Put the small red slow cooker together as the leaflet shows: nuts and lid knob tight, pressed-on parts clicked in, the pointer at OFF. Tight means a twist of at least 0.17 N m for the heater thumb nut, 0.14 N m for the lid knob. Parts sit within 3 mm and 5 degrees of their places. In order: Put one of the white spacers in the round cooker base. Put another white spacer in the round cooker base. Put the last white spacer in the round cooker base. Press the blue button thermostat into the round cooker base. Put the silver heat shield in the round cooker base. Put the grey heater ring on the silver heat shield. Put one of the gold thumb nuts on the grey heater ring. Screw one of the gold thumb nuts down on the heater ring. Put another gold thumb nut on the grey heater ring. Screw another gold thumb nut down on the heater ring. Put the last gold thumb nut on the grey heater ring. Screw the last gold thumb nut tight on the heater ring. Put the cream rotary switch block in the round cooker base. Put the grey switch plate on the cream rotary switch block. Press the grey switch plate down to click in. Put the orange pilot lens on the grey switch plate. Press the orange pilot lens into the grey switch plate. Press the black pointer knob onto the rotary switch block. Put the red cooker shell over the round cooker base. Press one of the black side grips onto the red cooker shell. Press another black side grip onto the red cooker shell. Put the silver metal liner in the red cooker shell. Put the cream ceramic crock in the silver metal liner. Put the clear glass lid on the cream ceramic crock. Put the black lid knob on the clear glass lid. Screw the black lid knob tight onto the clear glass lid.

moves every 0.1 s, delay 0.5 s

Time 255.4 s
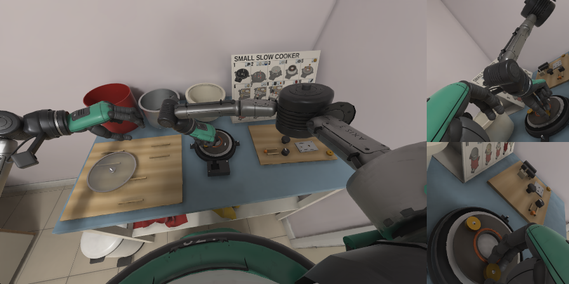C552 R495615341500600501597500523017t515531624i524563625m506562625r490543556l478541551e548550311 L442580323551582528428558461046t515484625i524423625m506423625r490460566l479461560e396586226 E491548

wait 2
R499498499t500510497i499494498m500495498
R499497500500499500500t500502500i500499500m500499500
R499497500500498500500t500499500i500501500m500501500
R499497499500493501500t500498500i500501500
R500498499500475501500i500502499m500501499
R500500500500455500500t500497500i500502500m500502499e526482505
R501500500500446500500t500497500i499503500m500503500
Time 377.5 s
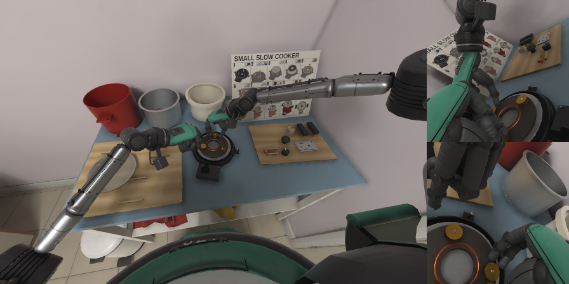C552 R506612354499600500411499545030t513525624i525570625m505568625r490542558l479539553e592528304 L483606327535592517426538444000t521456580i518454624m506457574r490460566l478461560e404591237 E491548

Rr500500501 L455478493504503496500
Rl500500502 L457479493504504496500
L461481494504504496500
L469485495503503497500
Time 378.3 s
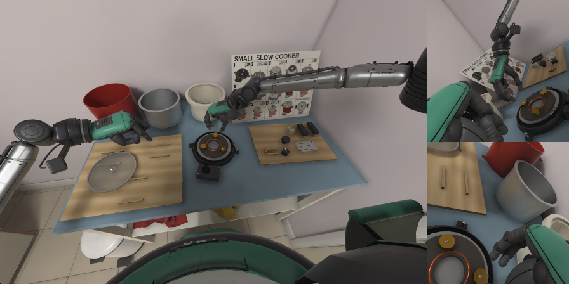C552 R505605355499600500411499545031t515524625i524570625m506570625r490540566l478539559e593526303 L446586322547584525427554458000t521456580i518452624m506457574r490460566l478461560e391581223 E491548

hold
hold
Rt500496500i499505501m500497498
Rt500485501i497517502m499484487
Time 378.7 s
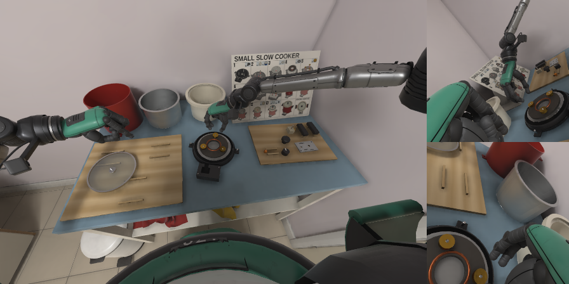C552 R505605355499600500411499545031t515524625i524570625m506570625r490540566l478539559e593526303 L438582320550582527427557461000t521456580i518452624m506457574r490460566l478461560e391581222 E491548

Rt500473501i495528501m499474468
Rt500470498i493528497m500481462
Rt500479497i494517496m501492470
Rm501499482
Rt500496499m501499491
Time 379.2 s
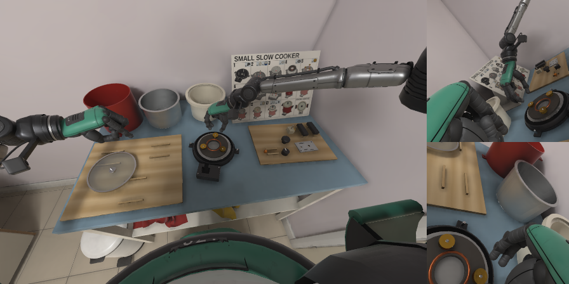C552 R505605355499600500411499545033t515522625i524573626m506567623r490540566l479539559e593526303 L438582320550582527427557461000t521456580i518452624m506457574r490460566l478461560e391580222 E491548

hold
Rm500500498
R501500501500501500500
R502499502499502502500e504505498
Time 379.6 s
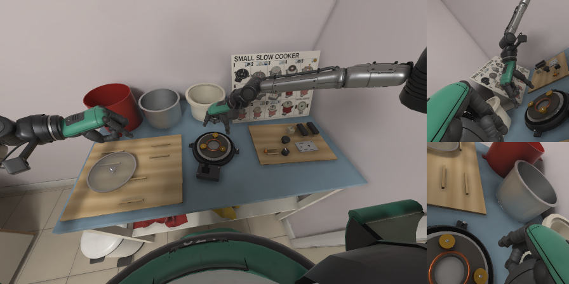C552 R505605355499600500411499545068t515490624i516603625m506544581r490540566l479539559e593526303 L438582320550582527427557461000t521456580i518452624m506457574r490460566l478461560e391580222 E491548

R504498504499504504500e508511496
R509498507498506505500e514517492
R516498511497508506500e517522489
R524498514497511507500e520524485
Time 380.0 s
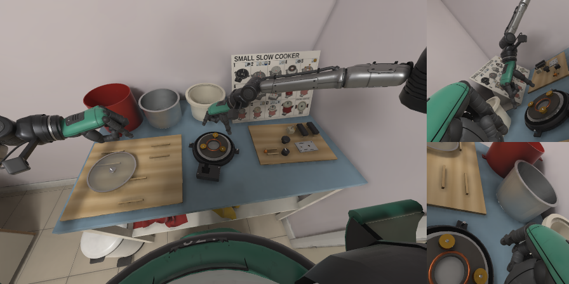C552 R506605355499600500411499545071t515488623i516605624m506544574r490540566l479539559e593526303 L438582320550582527427557461000t521456580i518452624m506457574r490460566l478461560e391580222 E491548

R534499517497513506500e522525481
R546500519497516505500e525523476
R559501520498518504500e526520472
R570501519498518502500e526514469
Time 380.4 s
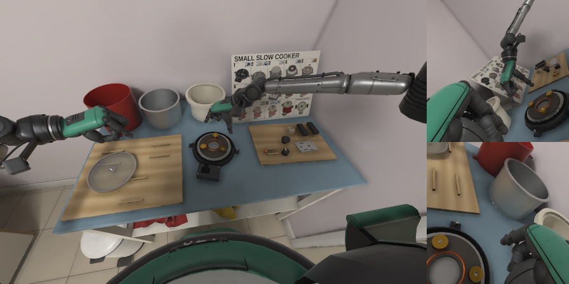C552 R509604358492600497415495553071t515488623i516605624m506544574r490540566l479539559e598532300 L438582320550582527427557461000t521456580i518452624m506457574r490460566l478461560e391581222 E491548

R579500516499518499500e524510468 L500499500500501500500
R584499511499518497500e523506466
R584497506499518495500e521500466
R580493502500516494500e517495471
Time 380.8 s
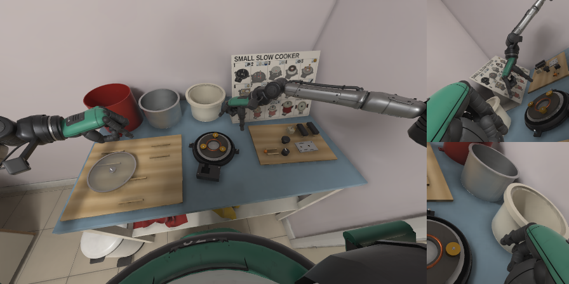C552 R528604365483599496430491571071t515488623i516605624m506544574r490540566l479539559e609542290 L438582320550582527427557461000t521456580i518452624m506457574r490460566l478461560e391581222 E491548

R573490499500514493500e514491474
R562489497500511493500e511489478
R549489496500508493500e508490483
R536490497500506494500e505493489
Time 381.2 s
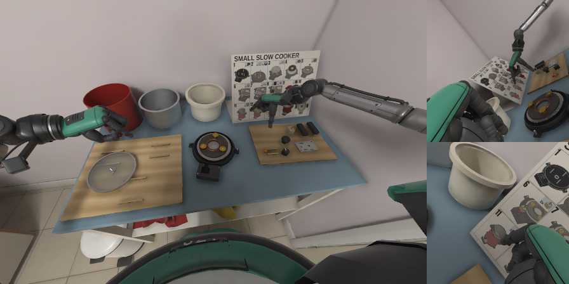C552 R564604370486599499452494587071t515488623i516605624m506544574r490540566l479539559e619544275 L438582320550582526427557462000t521456580i518452624m506457574r490460566l478461560e391580222 E491548

R522493498500504496500
R509497499
hold
hold
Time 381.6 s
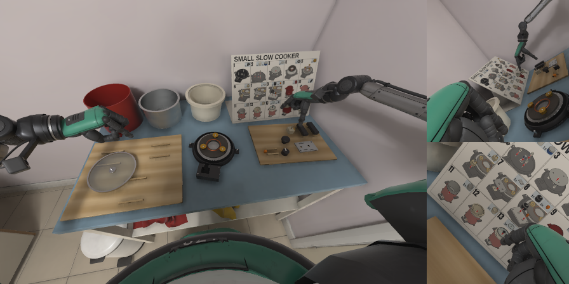C552 R592599369495600501467497594071t515488623i516605624m506544574r490540566l479539559e624540266 L438582320550582526427557462000t521456580i518452624m506457574r490460566l478461560e391581222 E491548

hold
hold
hold
hold
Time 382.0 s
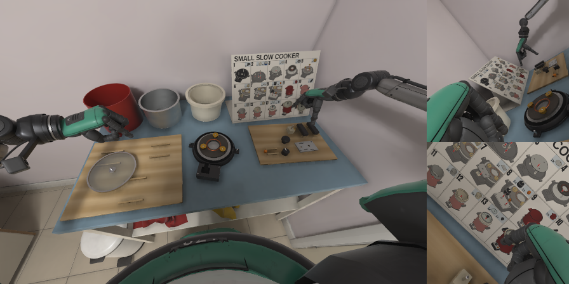C552 R598597368499600501470499595071t515488623i516605624m506544574r490540566l479539559e625539264 L438582320550582526427557462000t521456580i518452624m506457574r490460566l478461560e391580222 E491548

Rt500503501i499496501
Rt500509501i499491501
Rt500511501i500488501
Rt500512500i500492499
Rt500511500
Rt500512500i500494499
Rt500513500i500489500
Rt500511500i500487500
Rt500510500i500488500
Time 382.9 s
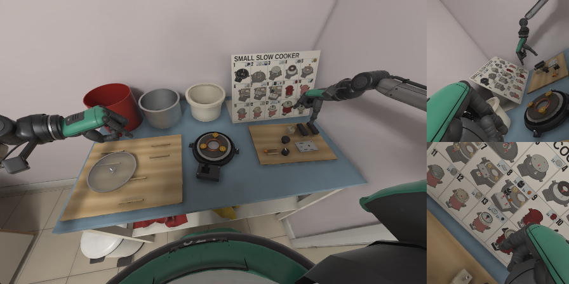C552 R598597369499600501470499595055t515498624i515592627m506544574r490540566l479539559e625539264 L438582320550582526427557462000t521456580i518452624m506457574r490460566l478461560e391580222 E491548

R500499499t500509500i500488500
Rt500508500i500488500
Rt500509500i500495500
Rt500503500i500495500
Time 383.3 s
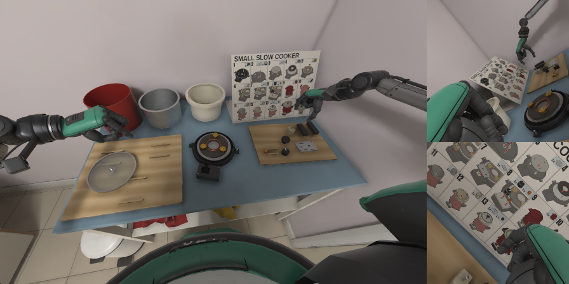C552 R598597369499600501470499595035t515513624i515582625m506544574r490540566l479539559e625539264 L438582320550582526427557462000t521456580i518452624m506457574r490460566l478461560e391580222 E491548

Rt500504500
Rt500504499i500495499
Rt500501500i500499500
Rt500503499i500496499
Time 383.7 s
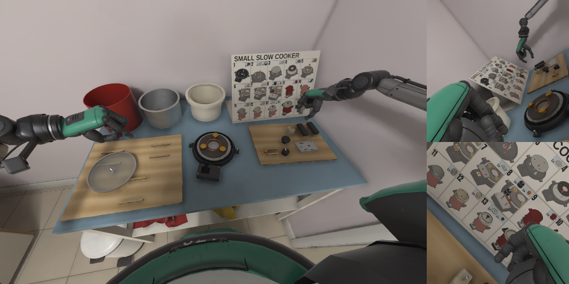C552 R598597368499600501470499595016t515524625i515567625m506544574r490540566l479539559e625539264 L438582320550582526427557462000t521456580i518452624m506457574r490460566l478461560e391580222 E491548

Rt501512496i502487496m500500498r500500498l500500498
Rt500499500i499500500m500500501r500500499l500500501
Rt500504499i500497499m500500499l500500499
Rt500495502i499508502m500500501r500500501l500500501
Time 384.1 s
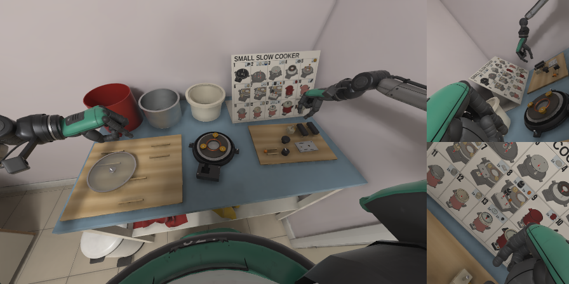C552 R598597368499600501470499595009t515529624i515563625m506544574r490540566l479539559e625539264 L438582320550582526427557462000t521456580i518452624m506457574r490460566l478461560e391580222 E491548

Rt500497501
hold
hold
hold
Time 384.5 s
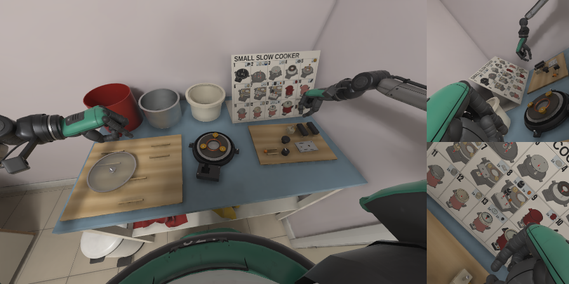C552 R598597368499600501470499595002t515534623i516558624m506544574r490540565l479539559e625539264 L438582320550582526427557462000t521456580i518452624m506457574r490460566l478461560e391580222 E491548

hold
hold
hold
R500500500
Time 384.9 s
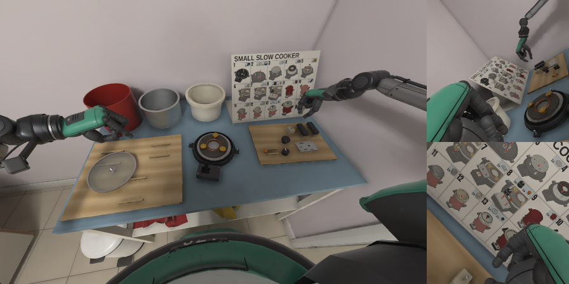C552 R598597368499600501470499595008t515530624i516563625m506544574r490540566l479539559e625539264 L438582320550582526427557462000t521456580i518452624m506457574r490460566l478461560e391580222 E491548

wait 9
R499503500
R495513498
R493524497
R493531497
R495532498
R497527498
R499518499
R499508500
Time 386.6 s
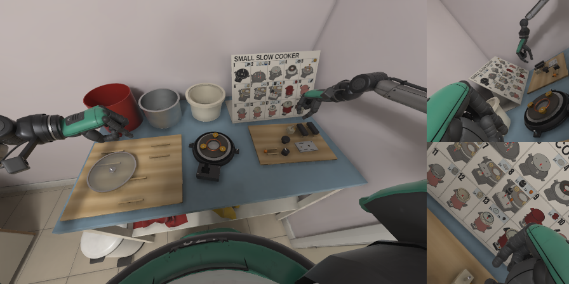C552 R596601368499600501470499595008t515530624i516563625m506544574r490540566l479539559e624540265 L438582320550582526427557462000t521456580i518452624m506457574r490460566l478461560e391580222 E491548

R500502500
hold
hold
hold
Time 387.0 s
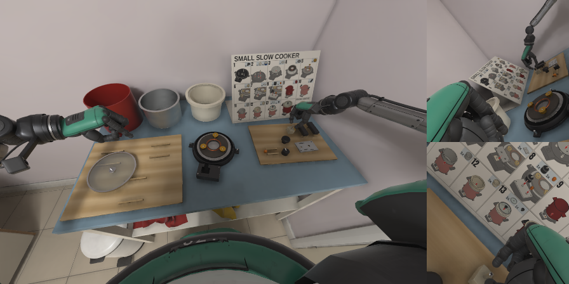C552 R595614367499600501470499595008t515530624i516563625m506544574r490540566l479539559e623544266 L438582320550582526427557462000t521456580i518452624m506457574r490460566l478461560e391580222 E491548

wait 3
Rt500503500i500498500
Rt500504500i500496500
Rt500504500
Rt500504500i500496500
Ri501496500
Rt500503500i501496500
